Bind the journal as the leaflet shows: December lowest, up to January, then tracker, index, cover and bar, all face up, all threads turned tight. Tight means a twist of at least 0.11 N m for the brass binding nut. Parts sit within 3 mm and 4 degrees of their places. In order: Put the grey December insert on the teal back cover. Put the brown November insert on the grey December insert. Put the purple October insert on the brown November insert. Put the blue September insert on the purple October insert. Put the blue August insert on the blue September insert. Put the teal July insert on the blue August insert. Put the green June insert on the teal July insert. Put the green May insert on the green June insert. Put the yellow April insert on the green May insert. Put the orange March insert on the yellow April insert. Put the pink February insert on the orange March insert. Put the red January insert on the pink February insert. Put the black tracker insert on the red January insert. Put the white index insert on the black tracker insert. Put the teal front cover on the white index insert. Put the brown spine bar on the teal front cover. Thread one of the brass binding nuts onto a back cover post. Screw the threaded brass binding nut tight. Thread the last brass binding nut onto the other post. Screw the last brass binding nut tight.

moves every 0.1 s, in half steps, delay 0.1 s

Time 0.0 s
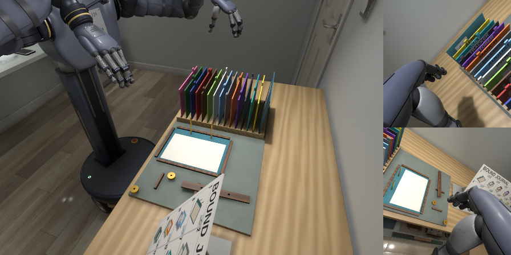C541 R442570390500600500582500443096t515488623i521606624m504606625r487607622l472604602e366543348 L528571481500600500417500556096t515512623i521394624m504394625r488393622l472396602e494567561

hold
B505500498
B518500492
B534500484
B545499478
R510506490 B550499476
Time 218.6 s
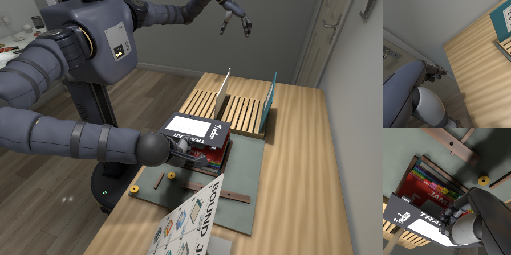C541 R492615369533515593490599487000t515540624i525552626m506553625r490540559l481535559e401560328 L545582510500600500404500529096t515512623i521394624m504394625r488393622l472396602e489578576

R498514501
R498510501
hold
hold
hold
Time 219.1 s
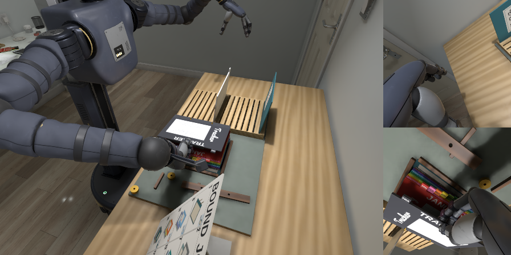C541 R492618369533515593490599487000t515540624i525552626m506553625r490540559l481535559e402561328 L545582510500600500404500529096t515512623i521394624m504394625r488393622l472396602e489578576

R501500502497500500500t502518493i497490496m500492496l500500501
R501500504493500500500t500499500i500499500m500499500l500501500
R502500506486500501500t500499500i500502500m500501500l501500500
R503500508480500503500t500498500i500503500m499503500l501500500
R502500506474500505500t500499500i500504500m500504500
R500502503469500506500i500502500
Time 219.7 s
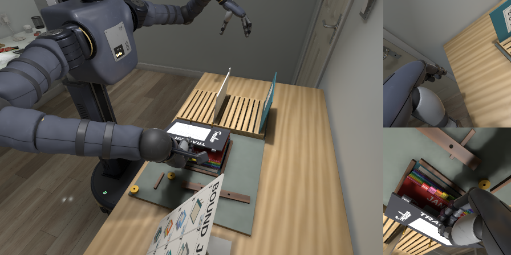C541 R493619370532525591489597477003t515537624i525555626m506555625r490540559l480535559e402560328 L545582510500600500404500529096t515512623i521394624m504394625r488393622l472396602e489578576

R499508498468500507500m500501500
R498514494472500509500t500500499i500500499e517482502
R497512490478500507500
R495508484484500505500m500499500
R493504480i499500500
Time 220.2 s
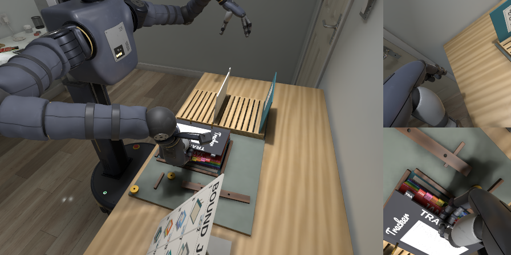C541 R493622369530550582483587453006t515537624i525557625m505558625r490540559l480535559e405556328 L545582510500600500404500529096t515512623i521394624m504394625r488393622l472396602e489578576

R491496479
R492478483i500499500
R495462486t500500501i500501500r500500502l500501500
R497460492t500499501m501501500
R498468497i499501500r500501504l500501500
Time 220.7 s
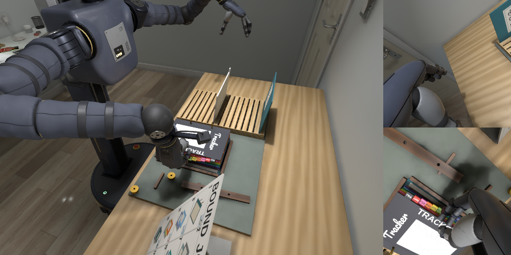C541 R491619364529553580482585450005t515537624i525557625m506557625r490540559l480535559e402556328 L545582510500600500404500529096t515512623i521394624m504394625r488393622l472396602e489578575

R499482498r500500504l500501500
Rr500500504l500501500
Rr500500502l500501500
Rr500500502l500501500
R501498502r500500502l500502500
R502494506496496501500
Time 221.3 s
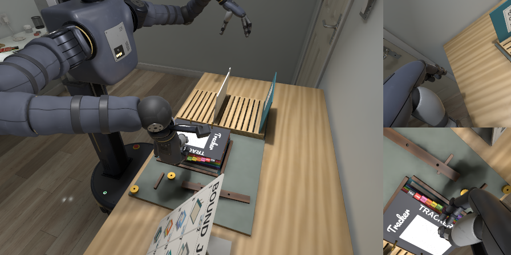C541 R490614363529553580482585450007t515536624i524558625m506558625r490540564l479537559e401555328 L545582510500600500404500529096t515512623i521394624m504394625r488393622l472396602e489578575

R504490512493490500500
R508482524488484501500l500501500
R511476534484478502500
R513470540478472501500
R513468540478470501500e548466511
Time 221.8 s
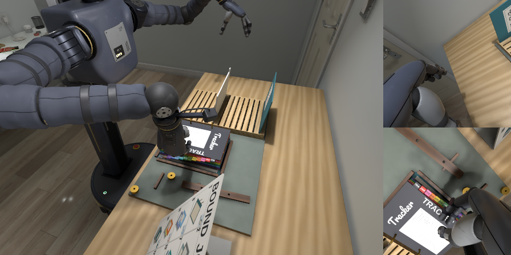C541 R492611368520559578488580442007t515536624i524558625m506558625r490540566l479539559e406552329 L545582510500600500404500529096t515512623i521394624m504394625r488393622l472396602e489578575

R514468542478470501500
R514470542478472501500
R513470543478472501500
R513470543478470501500
R514470545480470500500
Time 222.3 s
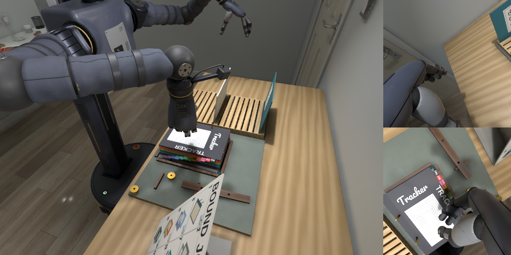C541 R494603379499575566505566425007t515536624i524558625m506558625r490540566l479539559e420544333 L545582510500600500404500529096t515512623i521394624m504394625r488393622l472396602e489578575

R515470544479470499500
R518472544479472496500
R524474545482470493500e543464530
R525476546483470491500
R525478546483470491500
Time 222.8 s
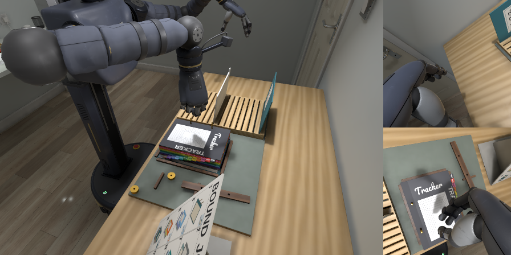C541 R499596390485586548529551419007t515536624i524558625m506558625r490540566l479539559e433535340 L545582510500600500404500529096t515512623i521394624m504394625r488393622l472396602e489578575

R525476546483470491500
R525476543484470489500
R525478543483472488500
R525478546483472488500
R525478549483470491500
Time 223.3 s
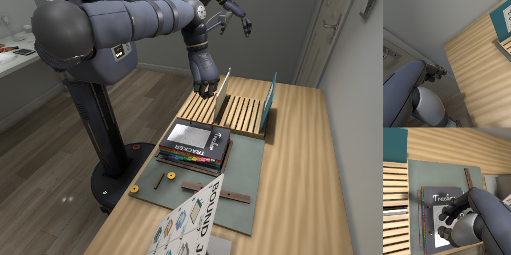C541 R506590401483594529555534423007t515536624i524558625m506558625r490540566l479539559e443528349 L545582510500600500404500529096t515512623i521394624m504394625r488393622l472396602e489578576

R528482549484470489500e531476541
R531494554486470488500e531480541
R533504560488468487500e535490543
R536514568492468486500e539502541
R539520571494468485500e541506544
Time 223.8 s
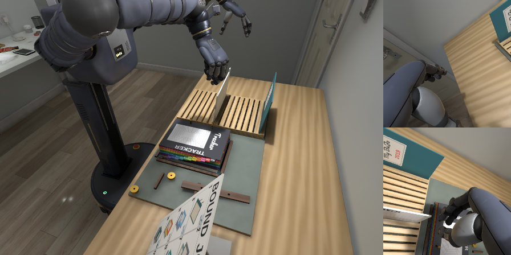C541 R514587415487599510578516439007t515536624i524558625m506558625r490540566l479539559e453523361 L545582510500600500404500529096t515512623i521394624m504394625r488393622l472396602e489578576

R539524571492468486500e541508547
R536524568492470486500e538510547
R530524560494476489500e533514540
R525524549496482491500e527512535
R514522532
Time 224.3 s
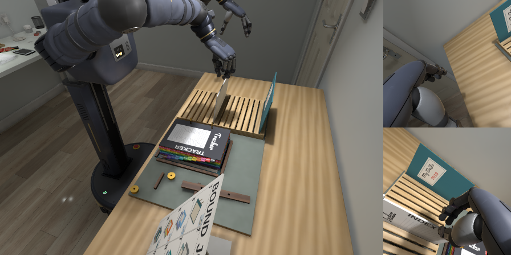C541 R524593433497600501593503462007t515536624i524558625m507558625r490540566l479539559e463525373 L545582510500600500404500529096t515512623i521394624m504394625r488393622l472396602e489578576

R508514517500498497500
R502506506
hold
hold
hold
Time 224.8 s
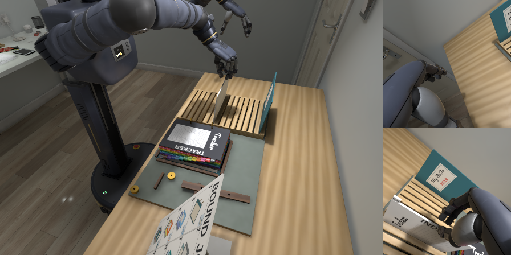C541 R527597438500600500594500466007t515536624i524558625m507558625r490540566l479539559e466527377 L545582510500600500404500529096t515512623i521394624m504394625r488393622l472396602e489578576

R500506500
R499514498500498500500
R497518500
R499518498
R500516500
